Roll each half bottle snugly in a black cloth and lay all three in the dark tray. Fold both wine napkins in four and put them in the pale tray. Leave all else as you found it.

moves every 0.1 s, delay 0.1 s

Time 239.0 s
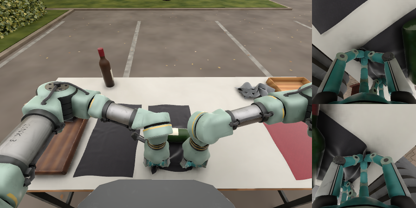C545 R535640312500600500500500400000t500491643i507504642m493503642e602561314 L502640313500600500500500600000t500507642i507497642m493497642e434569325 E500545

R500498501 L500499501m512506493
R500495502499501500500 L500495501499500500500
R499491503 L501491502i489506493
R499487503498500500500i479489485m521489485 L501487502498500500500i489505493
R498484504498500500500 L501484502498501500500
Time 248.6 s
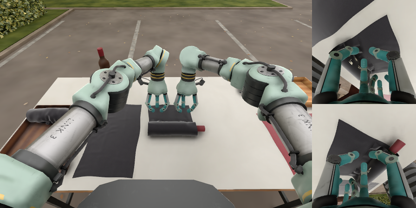C545 R535626372499598480499480402029t500477647i520511647m481511647e572555324 L502626373499598480500520598029t500523647i520489647m480488647e466557324 E500545

R499485501508500500500e510489499 L498484499508500500500
R499483501509500500500e511489498 L498483500508500500500
R500482500509500500500 L499482499508500499500
R500481500509500500500 L500481499509500499500
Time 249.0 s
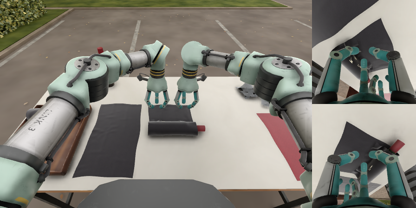C545 R535621374500600490499490400029t500477647i520511647m481511647e578550323 L503621374499599490500510599029t500523647i520489647m480488647e457551326 E500545

R500481499508500500500 L499481499509500499500
R499483499507500500500 L499483498507500500500
R499486499505500500500 L499487498505500500500
L499492498
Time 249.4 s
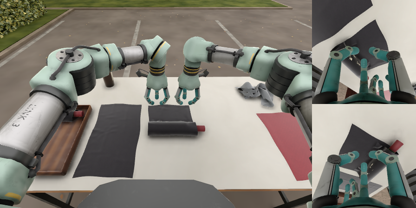C545 R535615374500600500499500400029t500477647i520511647m481511647e582546322 L503615374500600499500501600029t500523647i520489647m480488647e451547326 E500545

R499495499
hold
hold
Rt500503500i499500501
Rt500516501i497500503m502499503
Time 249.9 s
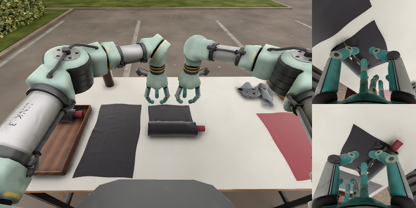C545 R535614374500600500499500400029t500478647i520511647m481511647e582546322 L503614374500600500500500600029t500523647i520489647m480488647e451546326 E500545

Rt500536496i496501507m503498507
Rt500548486i496502507m504497507
Rt500538485i494500504m504497505
hold
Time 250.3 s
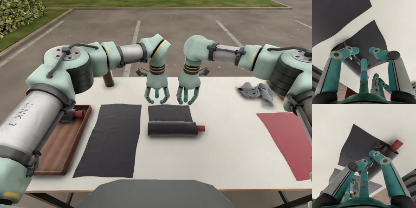C545 R535614374500600500499500400027t500523638i517514655m482510655e582546322 L503614374500600500500500600029t500523647i520489647m480488647e450546326 E500545

Ri495498500
Rt500505495
Ri499500501
R500498497501500499500 Lt500508500i507496500m493496500
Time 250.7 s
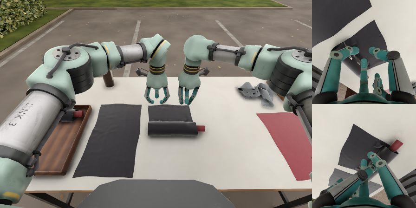C545 R535614374500600500499500400030t500533630i513512655m485508656e582546322 L503614374500600500500500600029t500523647i520489647m480488647e450546326 E500545

R500497496503499499500 L498498499t500515500i513493500m487493500
R501495494505497497500i500500499 L497498500i512493500
R501493492507495496500i502501500 L496498501
R501491490509493495500i501501500 L495499501
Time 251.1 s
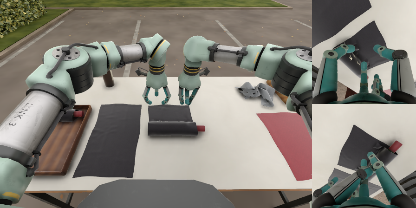C545 R536613373503600505503505400029t500534629i512512655m485508656e585544321 L502614375500600500500500600057t500537647i531482647m468482647e450546326 E500545

R501490487512492494500i501500500 L495499501
R501489486513491492500i499499500 L494499502
R500490486514490492500 L495499502
R500490486514490492500 L495499502
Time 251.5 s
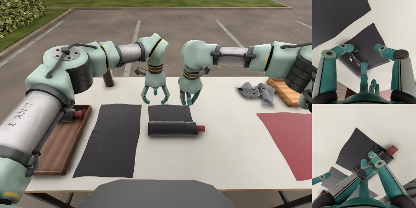C545 R536610369510597522515520403030t500534629i513513656m485508656e589540319 L500614376500600500500500600059t500538647i533481647m467481647e450546327 E500545

R500492487513490492500 L496499502
R499493487513490492500 L496499502
R499494487513490492500 L497499502
R499496487514490492500 L498499502t500508500i507496500m493496500
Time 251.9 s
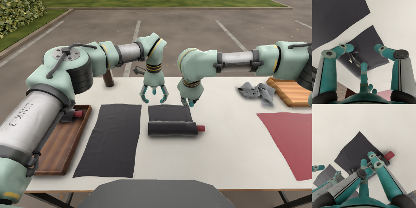C545 R537607365515591539530534411030t500534629i513512656m485508656e591538317 L499614377500600500500500600059t500538647i533481647m467481647e450547327 E500545

R500497488514491491500 L499499502t500516500i514492500m486492500
R499499488514491491500 L499499502t500523500i520488500m480488500
R498499488513490492500 L499499502t500524500i523486500m477486500
R497500488513490492500 L500499502t500526499i524486499m476486499
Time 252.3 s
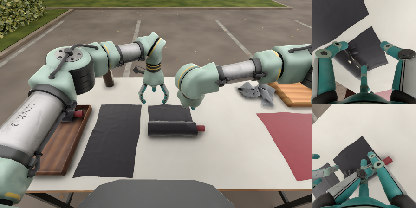C545 R537607362519580557544545422030t500534629i513512656m485508656e591537317 L499614379500600500500500600104t500560647i551470647m448470647e452547327 E500545

R496500487513490492500 L500499502t500521500i518490500m482490500
R495500487514490492500 L500499501t500511500i512493499m488493499
R495500488514490492500 L500499501t500505500
R494500489514490492500 L501499501t500504499i502499500
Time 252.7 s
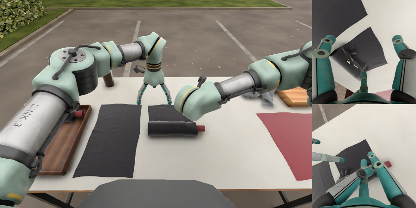C545 R535607358518567572558552437030t500534629i513512656m485508656e588539319 L500614380500600500500500600142t500580647i571459646m429459647e453547326 E500545

R493501489514491492500 L502500502t500502499
R492501490514491492500 L502500502
R492501491514491492500 L502501501t500499500
R491501493513490492500 L502500501
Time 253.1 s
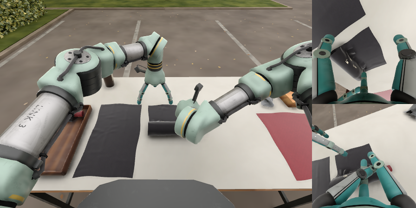C545 R533607355515552584570555454030t500534629i513512656m485508656e583542321 L501615381500600500500500600142t500582646i571459647m429459646e456548326 E500545

R490502494513490492500 L503501500
R486504496514490492500 L506501500
R478508497514490492500 L511504500
R472512499514490492500 L515506501
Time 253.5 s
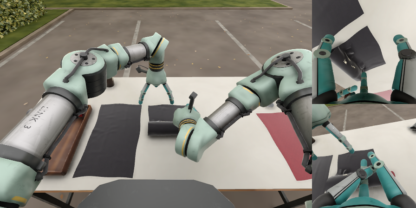C545 R528609355508536593580553473030t500534629i513512656m485508656e577550324 L503616382500600500500500600142t500582646i571459647m429459646e460549326 E500545

R470516500513491492500e479542503 L520509500
R475517500511493494500e488542500 L520510498
R483516500e493533498 L519511496
R491513500503498499500e496520498 L516510495
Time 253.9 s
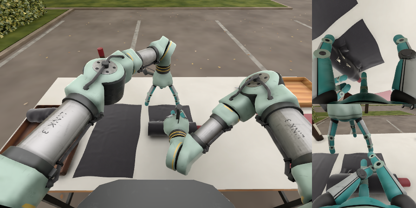C545 R519615355501523597586549487030t500534629i513512656m485508656e571565324 L510620383500600500500500600142t500582646i571459647m429459646e473554323 E500545

R495510499e500513498 L512509495
R497506499e500506499 L507505495
Re499500500
R499500499 L499499495
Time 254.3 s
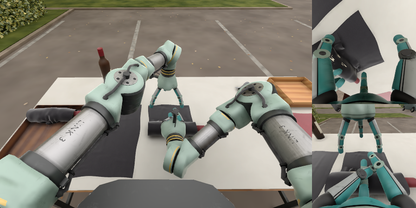C545 R517618356501522598586549488030t500534629i513512656m485508656e571569323 L514623383500600500500500600142t500582646i571459647m429459646e482558320 E500545

hold
hold
hold
R499498498 L498498496
hold
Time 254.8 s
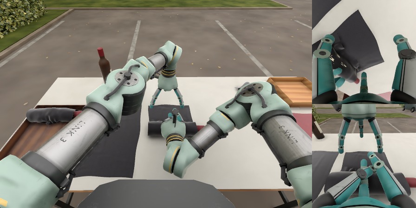C545 R517618356500522598586549488030t500534629i513512656m485508656e572569323 L514623383500600500500500600142t500582646i571459647m429459646e482558320 E500545

R499499498e500500500
R499500499e502503499 Le495501502
R499501499500500499500e503505498
R499501499e503505498 Le494500502
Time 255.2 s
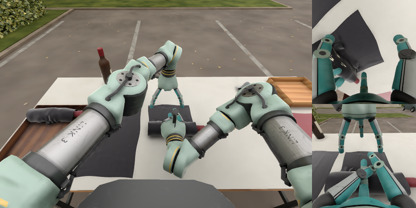C545 R517618356501522598586549488030t500534629i513512656m485508656e573571323 L514623383500600500500500600142t500582646i571459647m429459646e482558319 E500545

R499501498
R499501498 Le494501502
R499501498
R499501498 Le494500502
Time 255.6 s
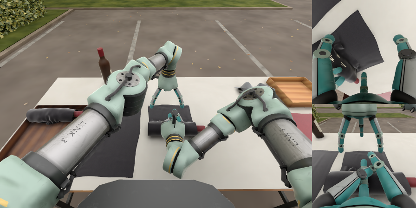C545 R517619356501522598587549488030t500534629i513512656m485508656e573573322 L514623383500600500500500600142t500582646i571459647m429459646e482558319 E500545

R499501498
R499501499e501503499 Le494500502
R499501499e503505498
R499501499e504506498 Le495500502
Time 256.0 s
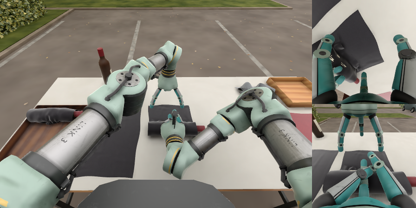C545 R517620356501522598587548488030t500534629i513512656m485508656e574575321 L515623383500600500500500600142t500582646i571459647m429459646e483558319 E500545

R499501498
R499502498
R499502498 Le496501502
R499502499
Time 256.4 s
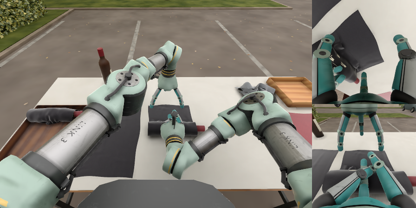C545 R517621356501522598587549488028t500534629i513512656m487507655e575576321 L514623383500600500500500600142t500582646i571459647m429459646e483558319 E500545

R499498499m496502501
hold
Rm494503501
Rm495502501
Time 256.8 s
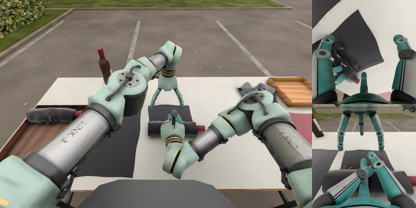C545 R517621356501522597587549488028t500534629i513512656m487507655e575576321 L514623383500600500500500600142t500582646i571459647m429459646e483558319 E500545

hold
Rm495503501
Rm495503501
L498499495e494500502
R500500498 L498502493
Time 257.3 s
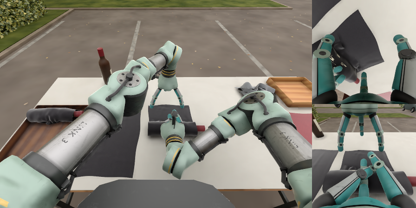C545 R517620356501522597587549488028t500534629i513512656m486507655e575576321 L515623383500600500500500600142t500582646i571459647m429459646e482558320 E500545

L499505491
R499501497 L500509489
R499501497 L500511487
R499501496 L500513487
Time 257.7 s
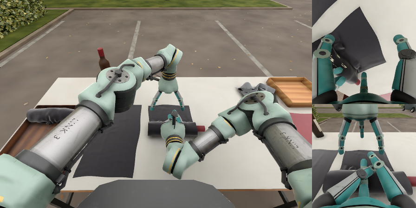C545 R517620356501522598587548488029t500534629i513512656m486508655e575576321 L515627380500600500500500600142t500582646i571459647m429459646e475558322 E500545

R500501496 L500513488
R500501495 L501513488
R500501495500500500500 L501513489
R499501494m495503502 L501514489
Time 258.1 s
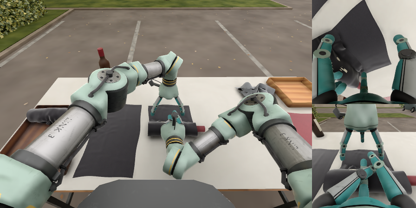C545 R517621355501522597587549488028t500534629i513512656m486507655e575577320 L516632376500600500500500600142t500582646i571459647m429459646e470560324 E500545

R499501493 L500514489
R499501493m494503502 L499513489
R499500493500500500500m494504501 L499511489
R499499494m495503501 L499508490
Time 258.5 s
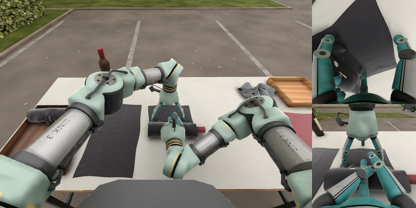C545 R517621353500523597587548488031t500534629i513512656m483509656e576580320 L516637373500600500500500600142t500582646i571459647m429459646e467562324 E500545

R500499495m494503501 L498505491
R500499496 L498501493
R500500496 L499499494
R499500495m497502500 L500498494
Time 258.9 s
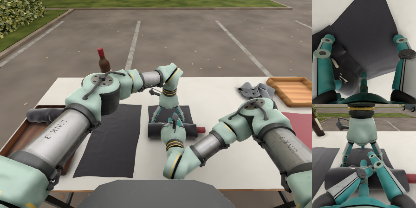C545 R517621352500522597587549488031t500534629i513512656m482509656e576581319 L516639371500600500500500600142t500582646i571459647m429459646e465563325 E500545

R499501494 L499499493
R499501494 L499499492
R500501494m495503500 L499499492
R500501494 L499498492
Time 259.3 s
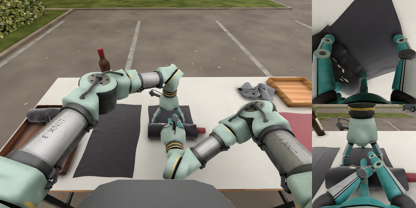C545 R517621350500522597587549488028t500534629i513512656m487507655e577583318 L516639369500600500500500600142t500582646i571459647m429459646e463563325 E500545

R500501493e503509496 L499498492
R499501493m491505502e504511495 L499498492
R499501493m490505503e503511495 L499499493
R500501492m490506503 L499499493
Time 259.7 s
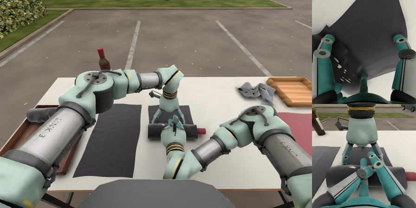C545 R517621348500523597587549488027t500534629i513512656m489506653e578587316 L516639366500600500500500600142t500582646i571459647m429459646e461562326 E500545

R500502492 L499499493
R500502492m491505503 L499499492
R499502492e502510494 L500499493
R499502492m491506503e503512493 L500499493
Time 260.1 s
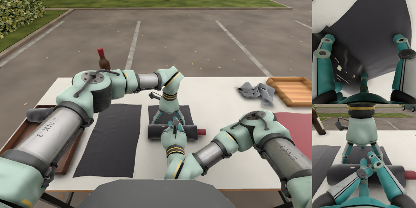C545 R517621346500523597587549488028t500534629i513512656m486507655e579591315 L516639364500600500500500600142t500582646i571459647m429459646e459562326 E500545

R500502492m492505502e503513492 L499499493
R500501491m491505502e503511493 L499499493
R500501492m492505501e503510494 L499499494
R499501493e502508495 L499499495
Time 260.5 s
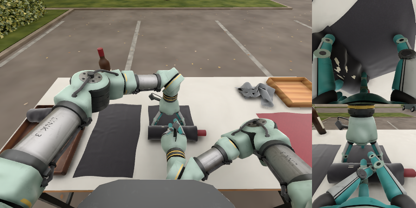C545 R517621343500523597587549488029t500534629i513512656m485507656e580596311 L516639362500600500500500600142t500582646i572460647m429459646e458562326 E500545

R499500495m490507502e501505497 L499499496i499499499
Rm491506502 Lm501500500
Rm491506502
R500501499m491506501 Li500498499
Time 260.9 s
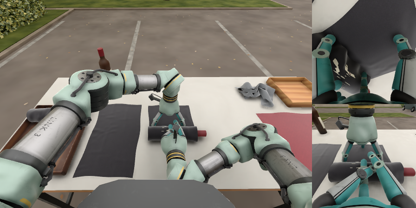C545 R517621343500523597587549488029t500534629i513512656m485508656e581598310 L516639362500600500500500600142t500582646i570461647m429460647e457562326 E500545

Rm491505501
L500499498i501497499m500499500
Rm491505502 Li501497500
R500501498m492505502 L500499497i501496500
